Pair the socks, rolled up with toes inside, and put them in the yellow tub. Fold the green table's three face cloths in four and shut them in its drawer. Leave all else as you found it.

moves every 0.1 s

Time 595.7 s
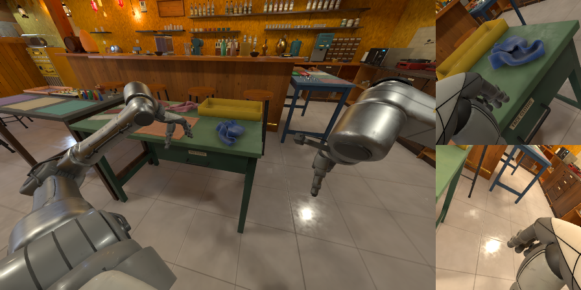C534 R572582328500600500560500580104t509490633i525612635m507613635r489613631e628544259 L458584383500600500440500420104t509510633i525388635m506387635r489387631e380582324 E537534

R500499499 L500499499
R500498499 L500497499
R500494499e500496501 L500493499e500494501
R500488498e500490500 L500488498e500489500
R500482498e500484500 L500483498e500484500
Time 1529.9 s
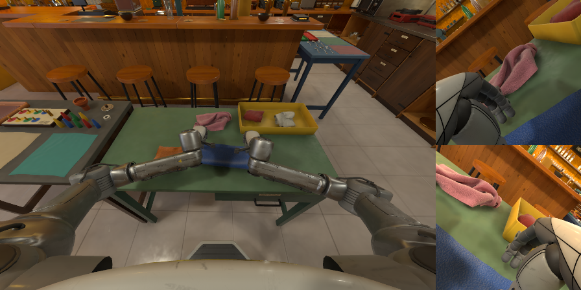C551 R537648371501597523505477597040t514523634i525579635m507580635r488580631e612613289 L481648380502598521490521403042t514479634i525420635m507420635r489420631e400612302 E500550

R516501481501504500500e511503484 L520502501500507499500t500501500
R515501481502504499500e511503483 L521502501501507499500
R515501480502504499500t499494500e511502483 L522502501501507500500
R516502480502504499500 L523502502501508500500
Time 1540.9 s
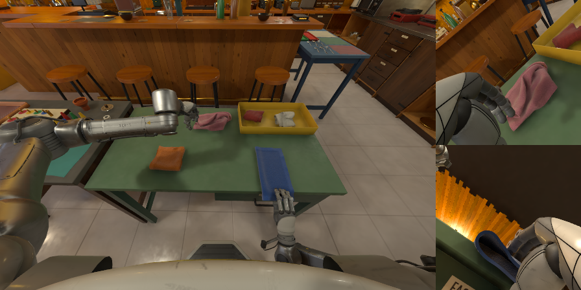C551 R563659311501510599500401510051t513519634i525586636m507586636r489585631e624623237 L469618383503600509474509404041t514478634i525420635m507420635r489420631e381571313 E500550

R500495499t501503500i500495500m500494500r500495500
R500495499501500500500t501503500i500495500m500494500r500495500
R500496498t501503500i500495500m500494500r500495500
R500496498501500500500t501503500i500495500m500494500r500495500
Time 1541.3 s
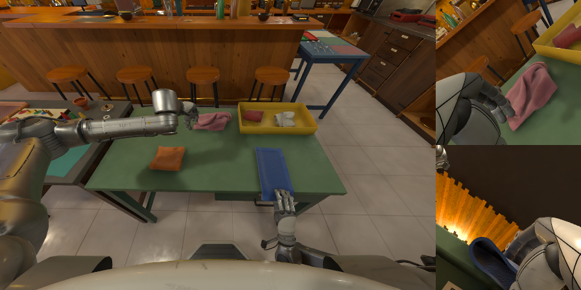C551 R563658310500509600500400509041t514522634i525580636m507579636r489579632e624623237 L469618383503600509474509404041t514478634i525420635m507420635r489420631e381571313 E500550

R500496498t501503500i500494500m500494499r500495500
R499496498501500500500t501505500i500494500m500494499r500494500
R499497498501500500500i500494500m500495500r500495500
R500497498t501505500i500494500m500495500r500494500
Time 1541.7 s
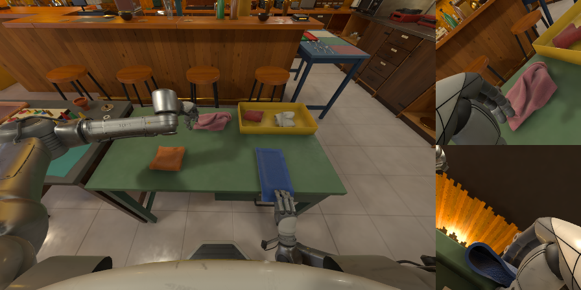C551 R563656310500508600500400508029t515527634i525573636m507572635r489572632e625623237 L469618383503600509474509404041t514478634i525420635m507420635r489420631e381571313 E500550

R500496498i500494500m500495500
R500496499499500500500t501505500i500494499m500494499r500494500
R500496499i499495499
R500497499499500500500t501506500i499494500m500495500r500494500
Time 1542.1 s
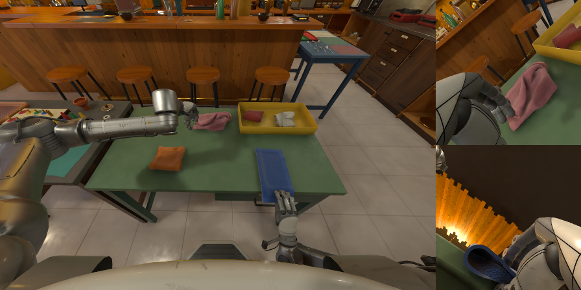C551 R563655310500509600500400509018t515532634i525566635m507566635r489566632e626622236 L469618383503600509474509404041t514478634i525420635m507420635r489420631e381571313 E500550

R499497499m500495500
R499497499499500500500t501504500i500495500m500495500r500495500
R500497499t501504501i500494500m500494500r500494499
R500497499499500500500i500494500m500494500r500494499
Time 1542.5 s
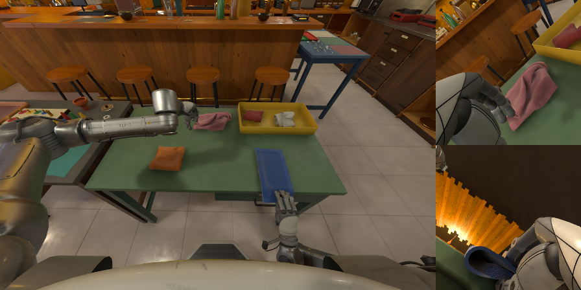C551 R563654310500510600500400510008t516537634i525561636m507561636r489560632e626621236 L469618383503600509474509404041t514478634i525420635m507420635r489420631e381571313 E500550

Rt501505500i500493499m500494499r500494500
Rt501508499i500492498m500493499r500495500
Rt501509499m500493499r500494500
Rt501506498i499496498m499496498
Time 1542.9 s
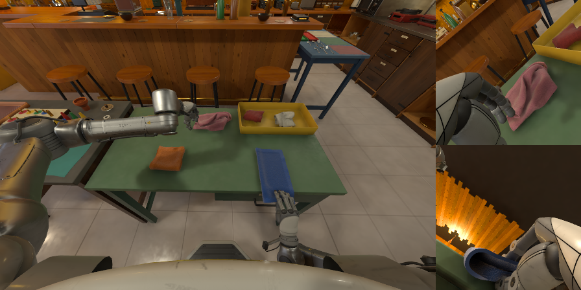C550 R563653310500510599500401510004t516538636i526557636m507558637r489555632e627620236 L469618383503600509474510404041t514478634i525420635m507420635r489420631e381571313 E500550

Rt502514496i497491498m499494497
Rt503521493i497488496m499491496
Rt503523492i497486495m499490495
Rt503522492
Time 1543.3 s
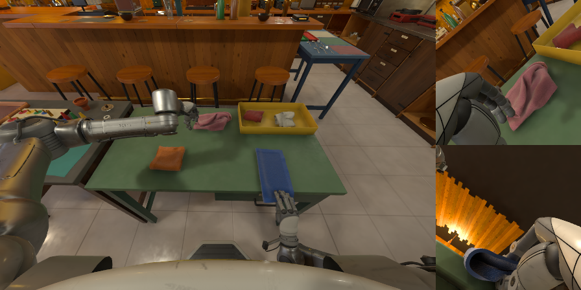C550 R563653310500510599500401510002t517539635i526556636m507558637r489553633e627620236 L469618383503600509474510404041t514478634i525420635m507420635r489420631e381571313 E500550

Rt503522492
Rt503522492
R500500501499500500500t503522492
R500498501497500500500t503522492
R500496501494500500500t503522492m500491496
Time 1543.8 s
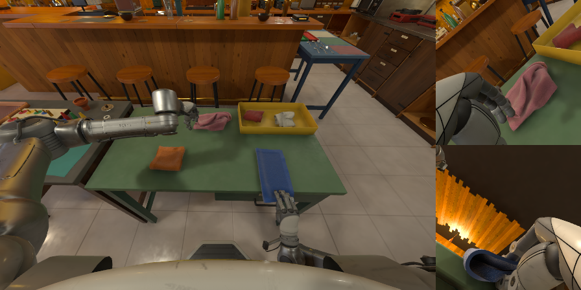C550 R563653310500513599500401513001t517540635i527556636m506558637r489552632e627620236 L469618383503600509474510404041t514478634i525420635m507420635r489420631e381571313 E500550

R500492503491500500500t503522492
R500488505488500500500t503522492
R501483508486500500500t503522492
R501479512485500500500t503522492
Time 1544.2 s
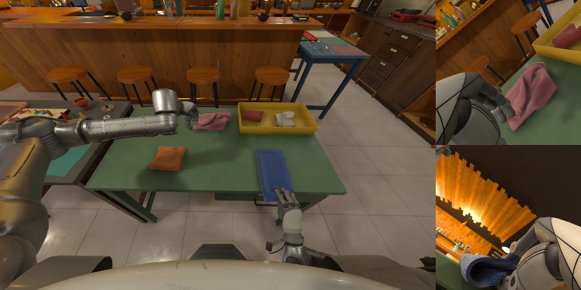C550 R564649311501531595500405531001t517539635i526555636m507557637r489551632e633614235 L469618383503600509474510404041t514478634i525420635m507420635r489420631e381571313 E500550

R501476516485500500500t503523492
R500475516485500500500t503522492
R500475516485501500500t503522492
R500476517484501500500t503522492e512482511
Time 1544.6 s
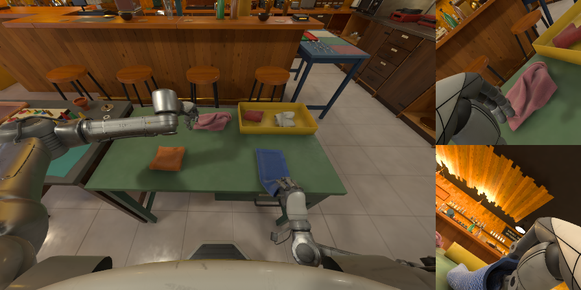C551 R564640318501552586501414552001t517539635i526555636m507557637r489551632e639605235 L469618383503600509474509404041t514478634i525420635m507420635r489420631e381571313 E500550

R500479518484500501500t503522492e511482514
R500481519485500501500t503522492e509485515
R500483520485501500500t503522492e506488517
R500486518484501500500t503522492
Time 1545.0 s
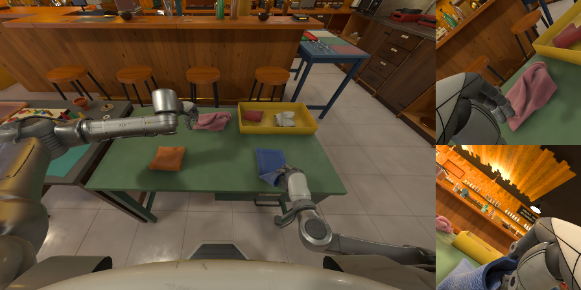C551 R564634326501570571502429570001t517539635i526555636m507557637r489551632e643599241 L469618383503600509474509404041t514478634i525420635m507420635r489420631e381571313 E500550

R500488518484500500500t503522492
R500491517485500500500t503522492
R500493516484501500500t503522492
R500494516484501500500t503522492
